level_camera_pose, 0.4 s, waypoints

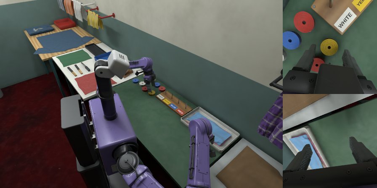R 281 773 519, 28 94 20, -85 34 -41, 93. L 53 823 1087, 19 98 -8, -40 0 -91, 68. Base. Camera 887, -2 63 78, 100 3 0
R570693380528594520415534459093 L513706522519598492460500409068 B500500500

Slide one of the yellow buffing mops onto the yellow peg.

L513717522519598492460500409068
